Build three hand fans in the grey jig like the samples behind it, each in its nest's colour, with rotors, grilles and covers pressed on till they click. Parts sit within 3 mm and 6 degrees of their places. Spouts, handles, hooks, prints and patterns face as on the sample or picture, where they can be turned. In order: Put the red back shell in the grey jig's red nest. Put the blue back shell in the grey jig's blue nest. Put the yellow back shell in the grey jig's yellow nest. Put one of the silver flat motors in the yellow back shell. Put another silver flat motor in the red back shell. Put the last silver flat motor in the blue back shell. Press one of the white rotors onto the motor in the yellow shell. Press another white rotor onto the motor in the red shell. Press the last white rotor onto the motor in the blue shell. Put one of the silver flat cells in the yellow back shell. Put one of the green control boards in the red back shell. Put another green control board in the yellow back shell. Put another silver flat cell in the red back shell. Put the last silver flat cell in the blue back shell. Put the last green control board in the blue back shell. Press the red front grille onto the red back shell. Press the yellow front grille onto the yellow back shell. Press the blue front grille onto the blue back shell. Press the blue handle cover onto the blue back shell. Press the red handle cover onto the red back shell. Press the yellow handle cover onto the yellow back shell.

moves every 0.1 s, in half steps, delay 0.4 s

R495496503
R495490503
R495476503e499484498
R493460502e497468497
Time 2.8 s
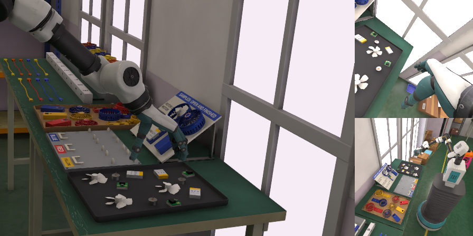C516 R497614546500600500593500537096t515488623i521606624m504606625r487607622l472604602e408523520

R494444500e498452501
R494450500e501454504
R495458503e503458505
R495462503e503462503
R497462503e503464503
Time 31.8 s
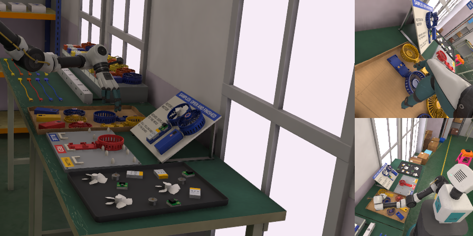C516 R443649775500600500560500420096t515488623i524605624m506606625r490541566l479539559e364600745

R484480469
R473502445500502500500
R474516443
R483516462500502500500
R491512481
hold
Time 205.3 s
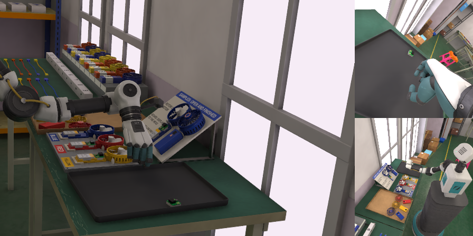C516 R489648605500600500545500411015t517526607i517568608m506543574r490540566l479539560e398608609

B502469494
B502474495
B502478495
B501483496
B500488498
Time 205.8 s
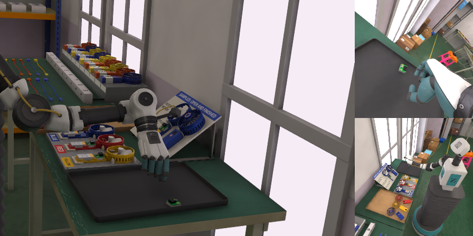C516 R499648586500600500543500410015t517526607i517568608m506543574r490540566l479539560e408608594

B500494499
hold
hold
hold
hold
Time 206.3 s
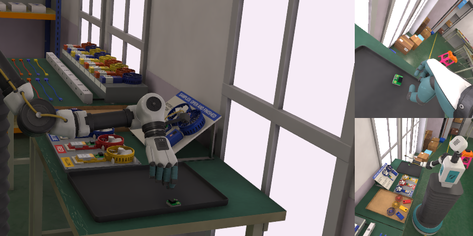C516 R504648577500600500541500409015t517526607i517568608m506543574r490540566l479539560e413608584

hold
hold
hold
hold
hold
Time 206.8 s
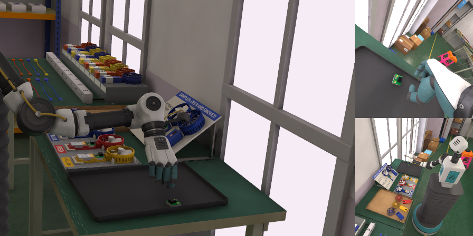C516 R504648577501600500541500409015t517526607i517568608m506543574r490540566l479539560e414608584

hold
R501498502500494500500
R509502505500488500500
R519512507500482500500
R524520511500478500500
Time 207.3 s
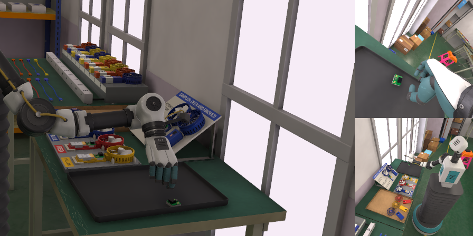C516 R504648577501600500541500409015t517526607i517568608m506543574r490540566l479539560e414608584

R520522511500480500500
R512514507500484500500
R505504503
R500498500
hold
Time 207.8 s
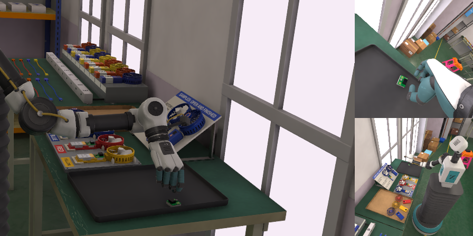C516 R508652578500600500554500416015t517526607i517568608m506543574r490540566l479539560e414608585

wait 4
R496512501
R496526501
R498534501
R499528502
R498518501
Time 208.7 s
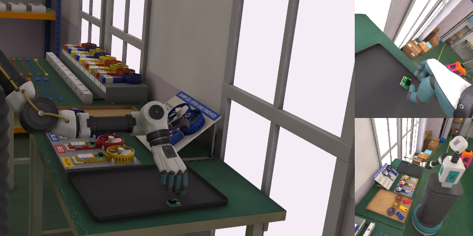C516 R510654579500600500558500418015t517526607i517568608m506543574r490540566l479539560e415608586

R496504501501500498500
hold
hold
hold
Rt500505500i500495500
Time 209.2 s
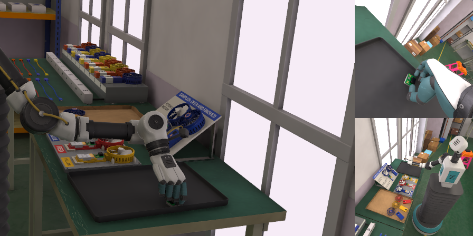C516 R510661579500600500558500418015t517526607i517568608m506543574r490540566l479539560e415608588

hold
Rt501505500
R498498501i501495500
Ri501495500
Rt500497500i501495500
Rt500498499i500499499
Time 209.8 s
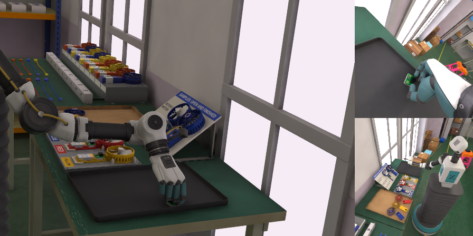C516 R510661579501600500558500418011t517529607i517565608m506543574r490540566l479539560e414608588

Rt500502498i500498498m500500498r500500498l500500498
Rt500505498m500500497r500500497l501500497
Rt500504499i500497499
R498486501500498500500t500504499i501495498m500500497r500500497l501501497
R498470501500492500500i501494498m500500497r500500497
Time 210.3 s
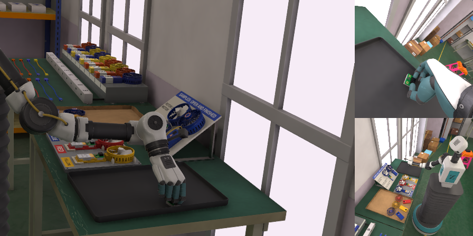C516 R510661579500600500558500418008t518529607i518560608m506543574r490540566l479539560e414608588

R495462505500478500500m500500497l500500498
R490462508500460500500m500500497r500500497l500500498
R484468512500448500500
R483470516500442500500m500500497r499500497l500501498
R483474518500440500500
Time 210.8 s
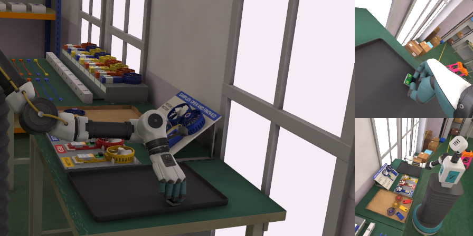C516 R510659579500600500559500420006t518532606i518560608m507543570r491540562l479540556e414608586

R482478520500440500500m500500497r500501498l500501498
R482480520502442501500
R482480522502442501500
R482482522500442500500m500501498r499501499l500501499
R482484522500442500500
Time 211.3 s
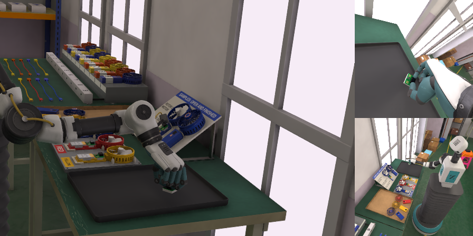C516 R507652582500600500588500453005t518532607i518560608m507543566r490540558l479541553e406610572

R482486522502442501500
R480486521502440501500m500501500r500501499
R480488520502440501500
R483490518500440500500
R485490519500442500500
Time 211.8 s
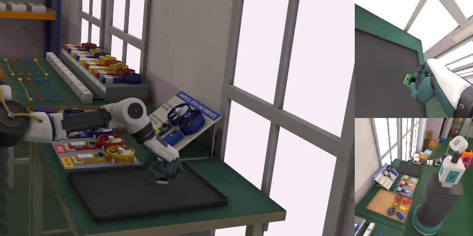C516 R502648587500600499600500504006t518532607i518560608m507544563r490542557l478542551e402605557

R487492517500444500500
R491494512502452501500
R494494509502462501500
R495494505500476500500
hold
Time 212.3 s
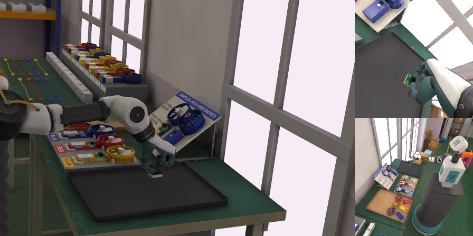C516 R498646592500600500584500554006t518532607i518560608m507545563r490542556l478542551e404596548

hold
hold
B500502501
R499498502 B498509505
B496519511
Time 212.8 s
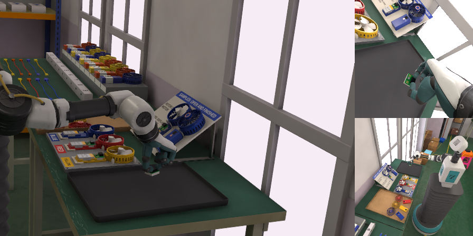C516 R496645594500600500565500576006t518532607i518560608m507545563r490542556l478542551e407593547

B494529518
B493538523
B491546528
B490552531
B488557534
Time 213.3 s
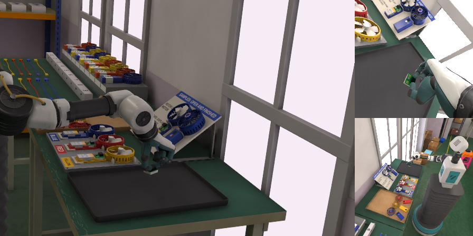C516 R494646600500600500564500577006t518532607i518560608m507545563r490542556l478542551e406593551

B487560537
B487561538
B487562538
B487560536
B488557535
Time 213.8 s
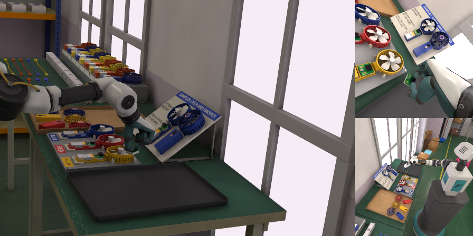C516 R477645638500600500555500584006t518532607i518560608m507545563r490542556l478542551e396593576

B489553533
B490547528
B492539523
B494531519
B496521513
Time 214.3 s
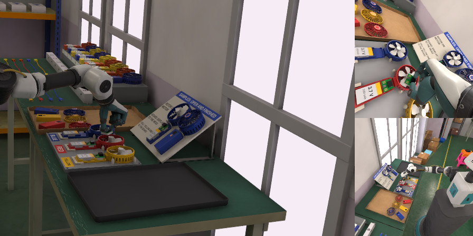C516 R451645679500600500543500590006t518532607i518560608m507545563r490542556l478542551e379593607

B498511507
hold
hold
R500498500
hold
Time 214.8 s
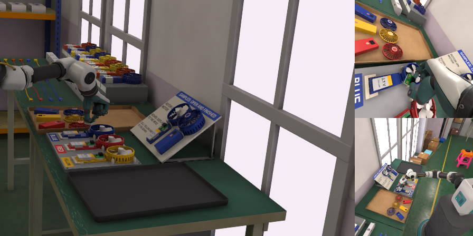C516 R435645699500600500536500593006t518532607i518560608m507545563r490542556l478542551e367593625

hold
hold
hold
Rt498503498i501494497r500501500
hold
